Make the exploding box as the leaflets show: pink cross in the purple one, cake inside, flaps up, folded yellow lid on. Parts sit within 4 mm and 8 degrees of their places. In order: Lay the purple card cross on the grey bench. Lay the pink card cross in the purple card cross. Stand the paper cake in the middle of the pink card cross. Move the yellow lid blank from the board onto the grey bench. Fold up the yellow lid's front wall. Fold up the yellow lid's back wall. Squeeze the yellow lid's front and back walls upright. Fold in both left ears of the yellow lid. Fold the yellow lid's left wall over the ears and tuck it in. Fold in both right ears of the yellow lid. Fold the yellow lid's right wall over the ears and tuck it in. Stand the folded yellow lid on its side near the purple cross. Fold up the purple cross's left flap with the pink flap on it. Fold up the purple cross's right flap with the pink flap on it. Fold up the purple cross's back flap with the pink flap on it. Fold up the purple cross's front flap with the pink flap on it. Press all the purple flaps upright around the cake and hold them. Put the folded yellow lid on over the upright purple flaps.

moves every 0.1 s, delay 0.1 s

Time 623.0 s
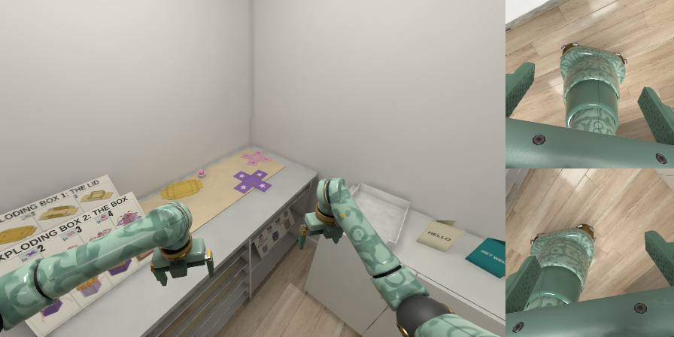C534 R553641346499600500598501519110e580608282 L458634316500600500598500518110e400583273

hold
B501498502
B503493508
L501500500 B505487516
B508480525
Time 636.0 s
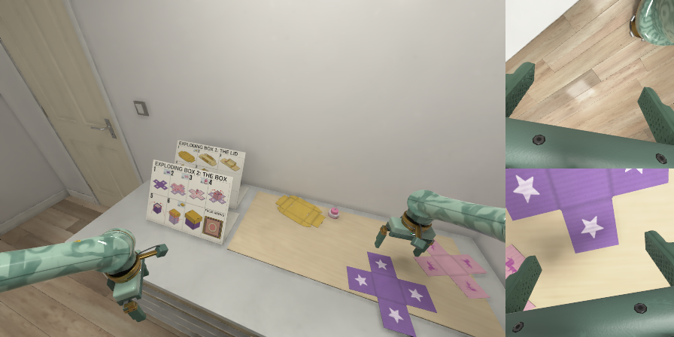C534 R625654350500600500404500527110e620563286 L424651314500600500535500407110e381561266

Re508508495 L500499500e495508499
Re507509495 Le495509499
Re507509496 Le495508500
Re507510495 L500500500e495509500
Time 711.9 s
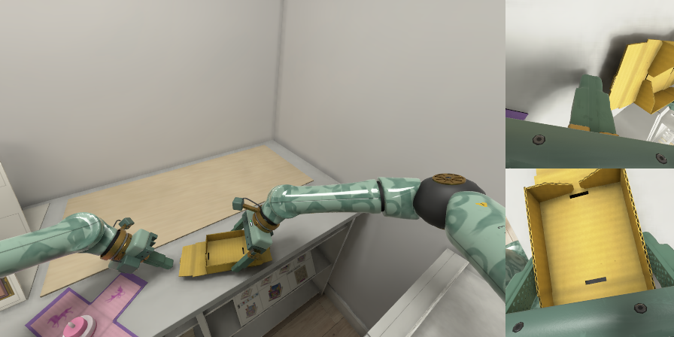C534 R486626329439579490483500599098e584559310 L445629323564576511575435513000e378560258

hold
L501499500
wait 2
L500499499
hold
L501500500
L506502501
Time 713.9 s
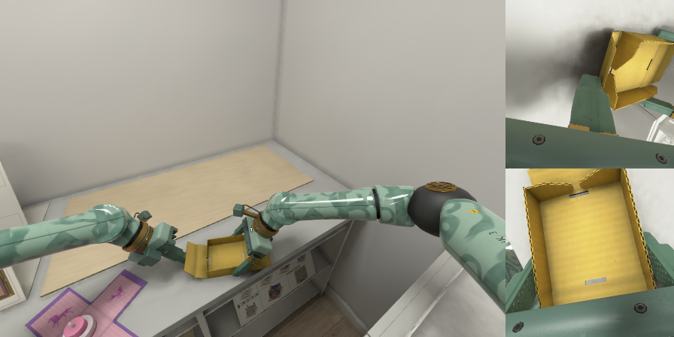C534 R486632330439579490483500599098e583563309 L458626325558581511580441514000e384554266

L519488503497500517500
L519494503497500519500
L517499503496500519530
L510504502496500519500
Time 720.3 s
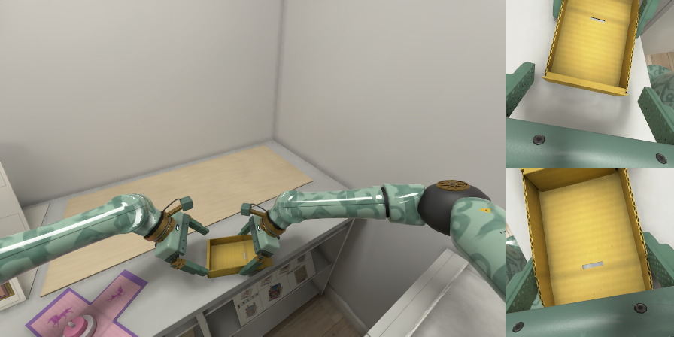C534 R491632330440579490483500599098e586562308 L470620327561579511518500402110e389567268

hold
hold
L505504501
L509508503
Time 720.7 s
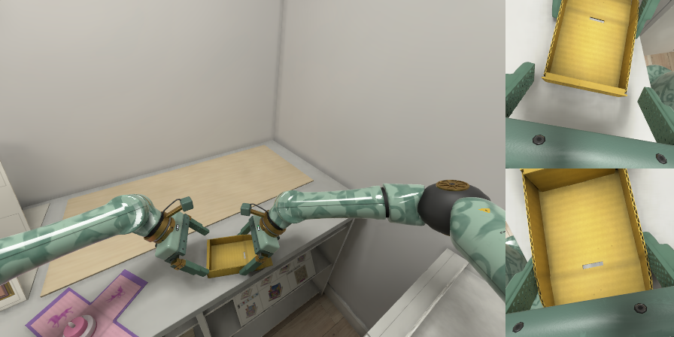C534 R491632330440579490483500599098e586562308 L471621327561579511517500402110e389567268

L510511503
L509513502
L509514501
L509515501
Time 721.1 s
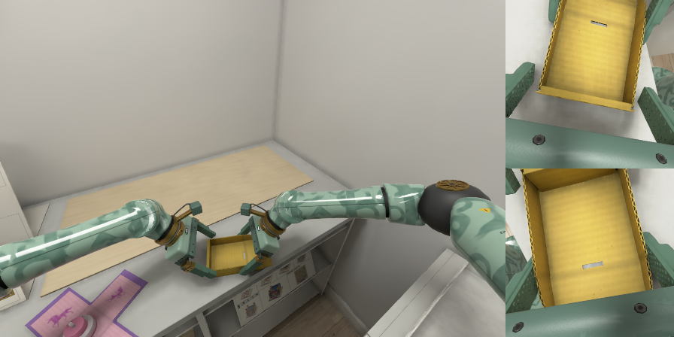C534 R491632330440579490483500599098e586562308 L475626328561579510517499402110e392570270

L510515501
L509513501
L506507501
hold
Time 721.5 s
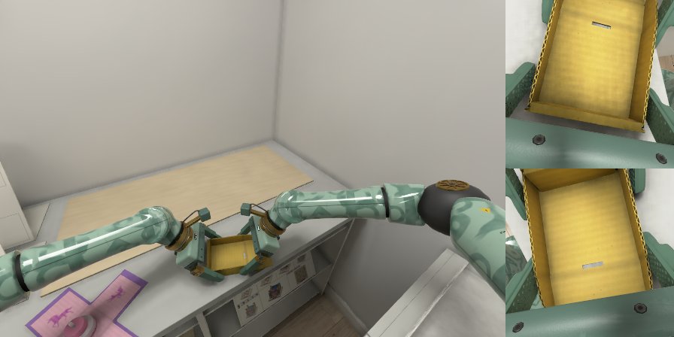C534 R491632330440579490483500599098e586562308 L479632329561579511518500402110e396574272

L501503499500501500486
hold
hold
L501503500500500500495
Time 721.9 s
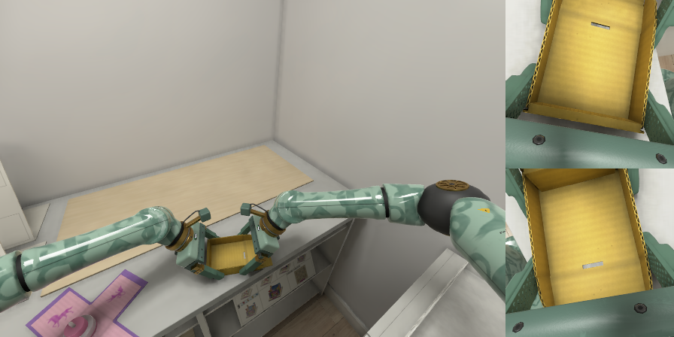C534 R491632330440579490483500599098e586562308 L479632329561579511517500401098e396574271

R501500499499500500512
hold
R500499500
hold
R500495501501499497500
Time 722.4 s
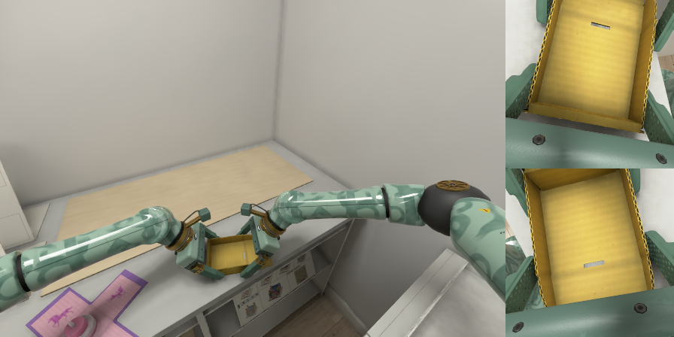C534 R491632330440579490483500599110e586562308 L479632329561579511517500401098e396574272

R502486501502499490500
R506482502503500485500
R511483503503500483500
R516487503503500483500
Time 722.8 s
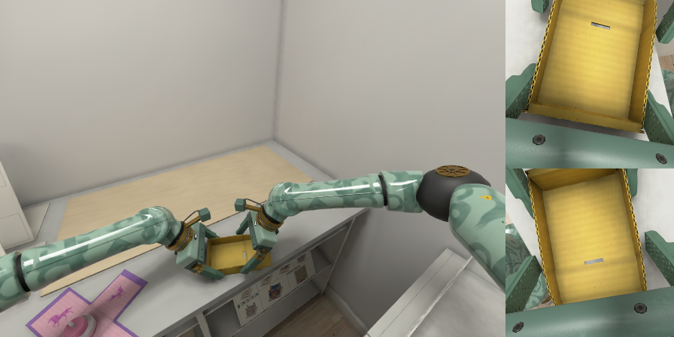C534 R492627331451587492483500598110e583554311 L479632329561579511517500401098e396574272

R519491504503500483500
R519493504502499482500
R520495504502499482500
R516498503502500486500
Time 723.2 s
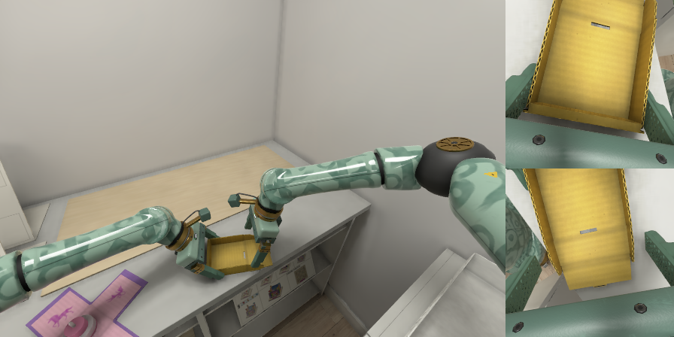C534 R500622332475597496482500598110e578542313 L479632329561579511517500401098e396574272

R508499501
hold
hold
hold
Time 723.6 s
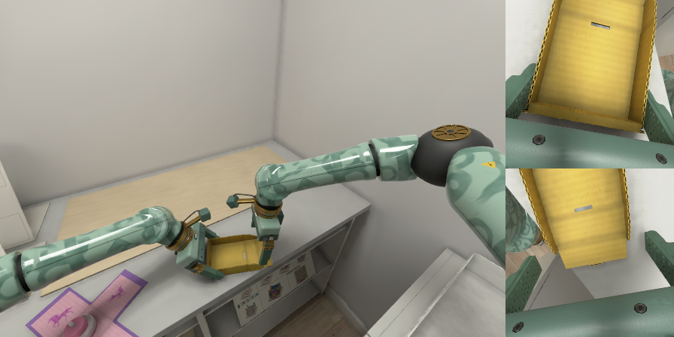C534 R504622333487599497482500598110e575539313 L479632329561579511517500401098e396574271

R502511500501500498500
R504521500501500496500 L501502500
R503523500e492509502
R501519500
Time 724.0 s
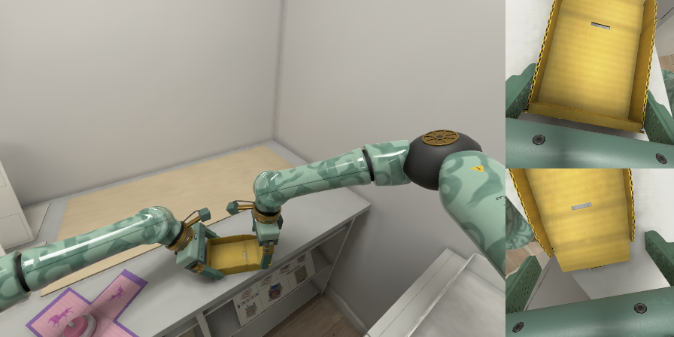C534 R505629333490599498482500598110e573542313 L479631329561579511517500401098e396574271

R501510500
hold
hold
R500500500
R500500500500500500460
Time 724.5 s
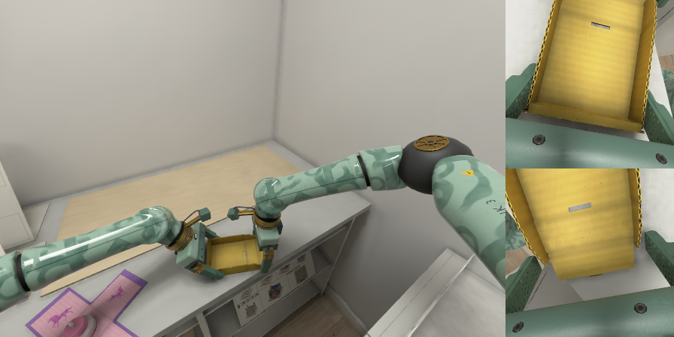C534 R505631333490599498482500598110e572543314 L479631329561579511517500401098e396574271

R500500500500500500460
R500500500500500500460
R500500500500500500490
R500500500500500500495
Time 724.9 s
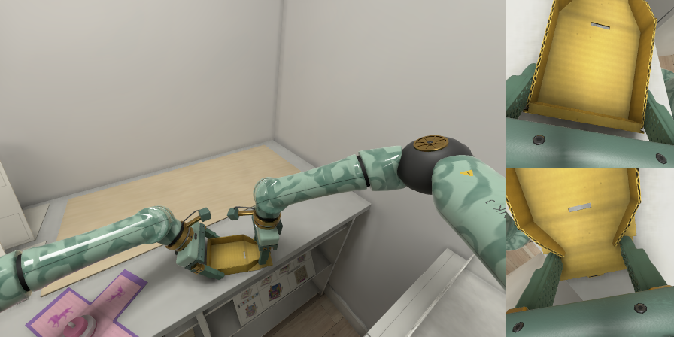C534 R505631333490599498482500598061e572543314 L479631329561579511517500401098e396574271

hold
hold
hold
R497499499500500501490
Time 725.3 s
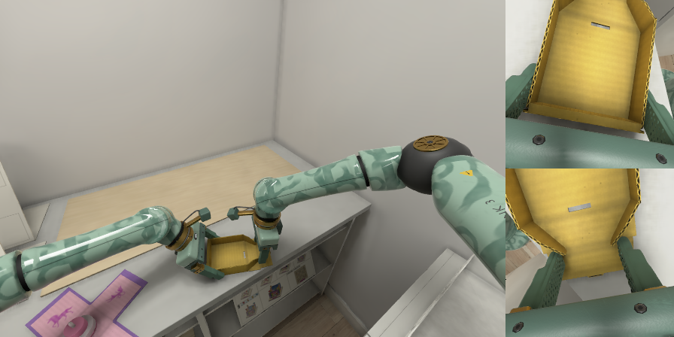C534 R505631333490600498482500598057e572543314 L479631329561579511517500401098e396574271

R491499498499500503490
R487500497499500504490
R486500497500500504484
R485498497499500505500
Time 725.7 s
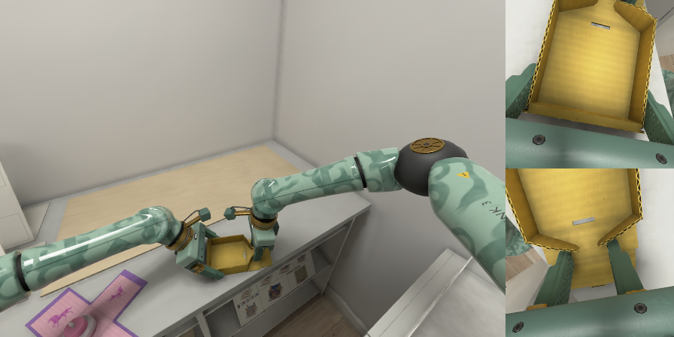C534 R500631332485599498482500598030e571545314 L479631329561579511517500401098e396574271

R485495497499500507500
R485494497499500508504
R484496497498500508500
R485499498498500508525
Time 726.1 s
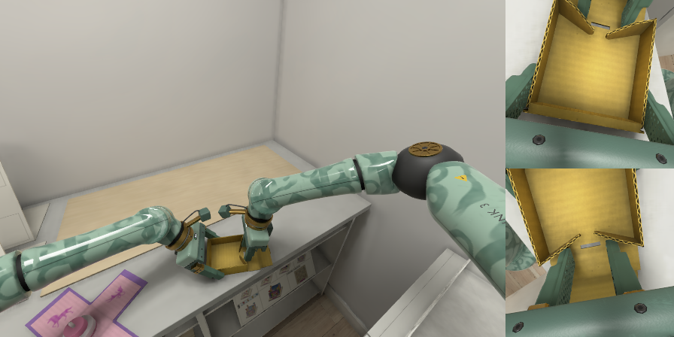C534 R493630331475597495482500598035e571547314 L478631329561579511517500401098e396574271

R489500498499500508500
R494500499500500506500
hold
R499500500
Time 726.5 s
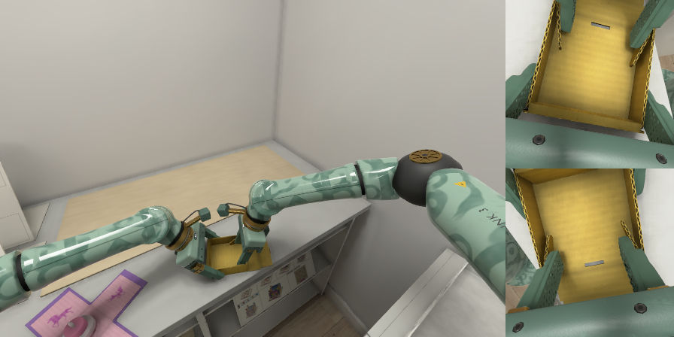C534 R490630330467594494482500598059e572550313 L478631329561579511517500401098e396574271

hold
R502492500500500500490
R506476501499500500490
R506474501500500500481
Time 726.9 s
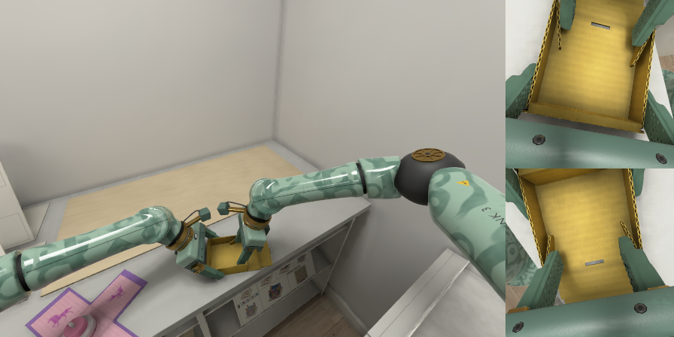C534 R491627330467594494482500598050e573549313 L479631329561579511517500401098e396574271

R503487500500500500500
R501497500
hold
hold
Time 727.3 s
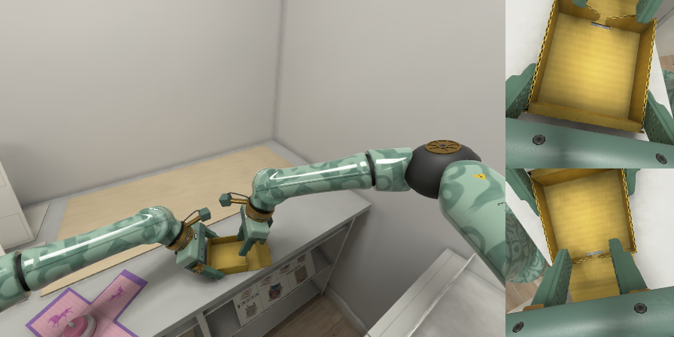C534 R492622330467594494482500598040e576545313 L479631329561579511517500401098e396574271

hold
hold
hold
hold
R510494501494515503460e513494497
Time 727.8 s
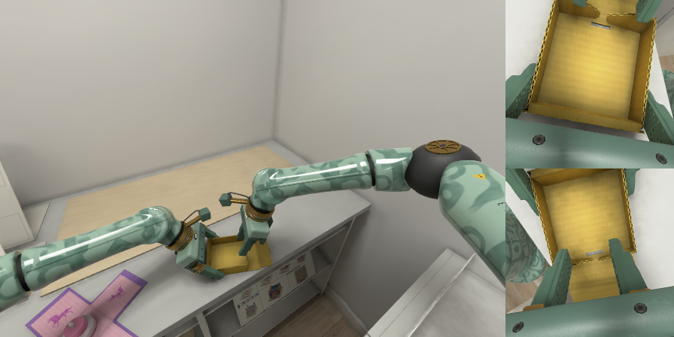C534 R492622331467594494482500598040e576545313 L479631329561579511517500401098e396574271

R522489503486531505500e528491493
R531490505480540506500e538495489
R536495507476545507500e542500485
R538500506473546507500e541504483
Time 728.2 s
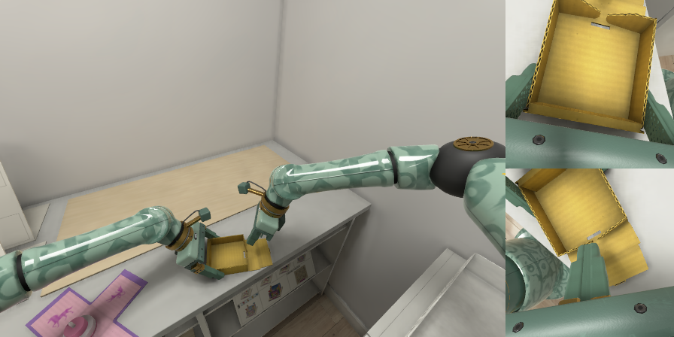C534 R502618332456590491529523593000e591543308 L479631329561579511517500401098e396574271

R537506506471545507500e535509483
R532516505469543506500
R526524504470540505500 L500501499
R515525502480526503500 L500495499
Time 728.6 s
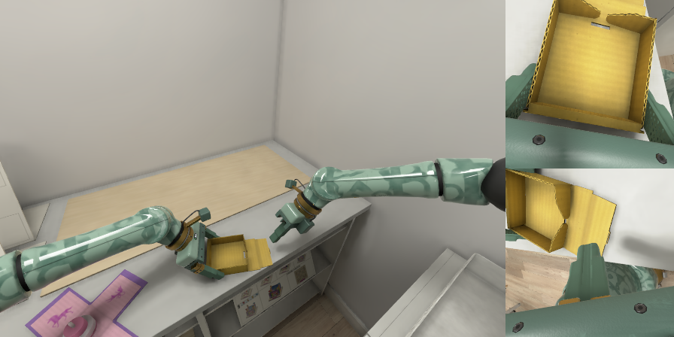C534 R517623335441580488572559536000e603549302 L478631329561579511517500401098e396574271

R505521501491512502500 L501489499
R499511500497504501500 L500485500
R499503499 L499485500
L500490500
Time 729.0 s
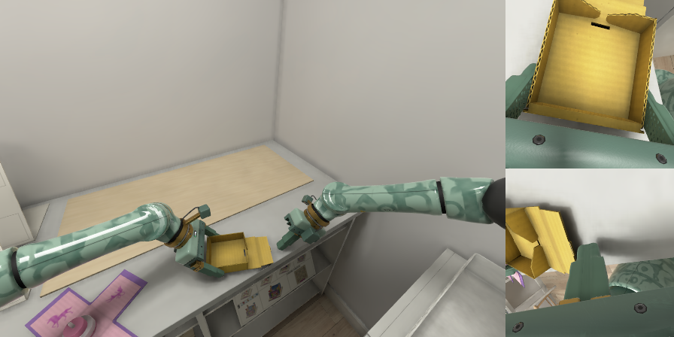C534 R519630335436576488575565513000e603553301 L479627329561579511517500401098e395571272

hold
hold
hold
R494502498
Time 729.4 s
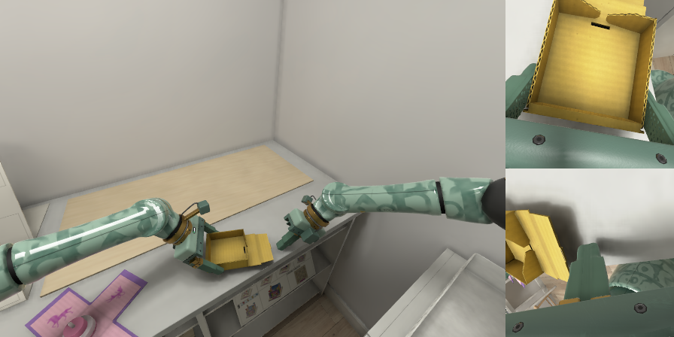C534 R519630335437576488575564513000e603553301 L479625329561579510517500401098e395570272

R488504497501500500500
R484503496
R484499497 L500501499
R488496498 L500506499
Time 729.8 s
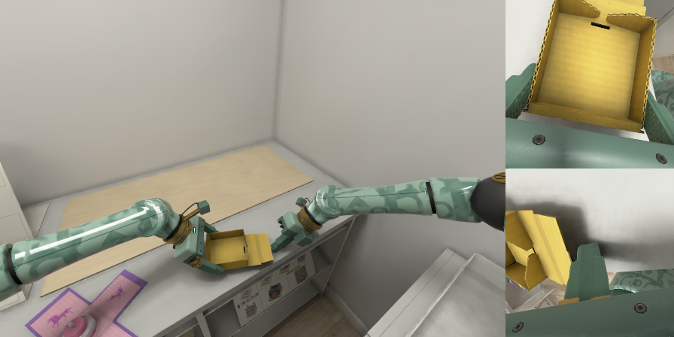C534 R514631334437577489575564514000e601553303 L479625329561579511517500401098e395570272

R493495498e495493504 L500511499
R494496498500500500500e495494503 L501514499500500499500e503506500
R494497498 L502514499
R492494498500500498500 L501508499
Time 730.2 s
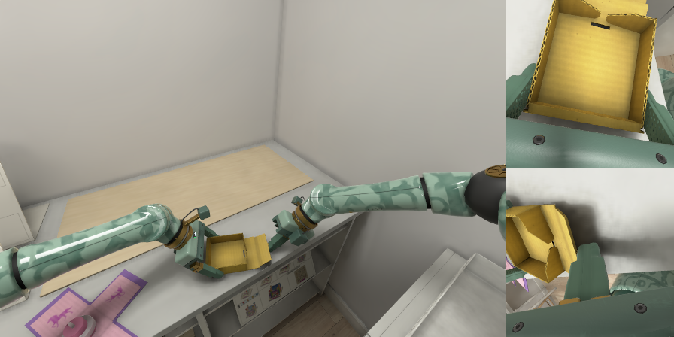C534 R511630334437577489576564514000e598551304 L478631329561579510517500401098e396572271

R490490497501500496500
R487486497502500492500 L501502500
R485485497502500488500e476475511
R482486497502499485500e470475511
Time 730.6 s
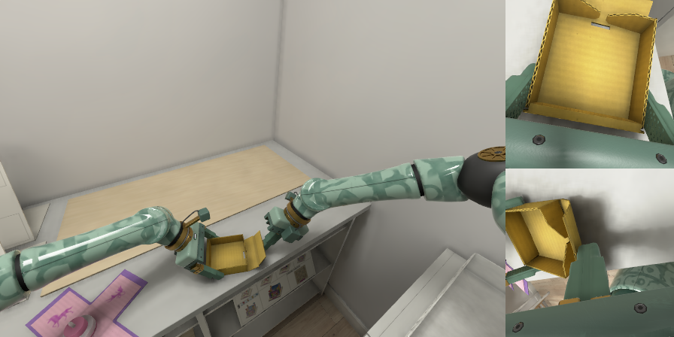C534 R506625333447584491583554515000e591542308 L478631329561578511517500401098e396573272

R481489497502499483500e462473511
R481494497503500481500e454475510
R483499497504500481530e453480507
R490505498504500481500e457490505
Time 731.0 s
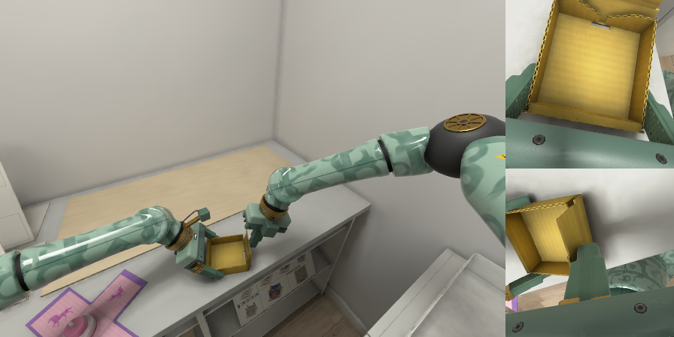C534 R498622332471596495594529517003e572532313 L478632329561578511517500401098e396573272

R496507500503500481500e462497503
R494505499503500483500e463498501
R491504498503500485493e464502500
R491506498502500491500
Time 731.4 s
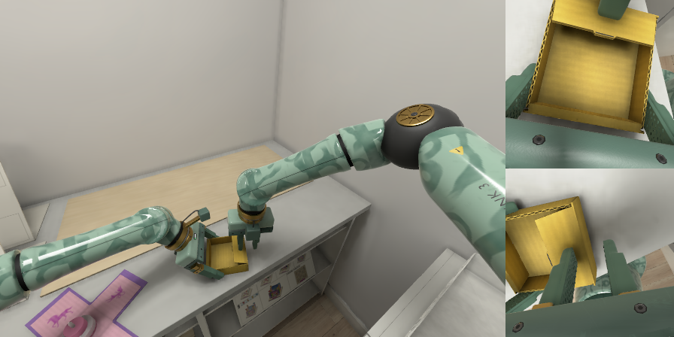C534 R496624331497600500598503518028e556531313 L478631329561578511517500401098e396573272

R494510499500500497500
R498511499
R500511499
R502511499
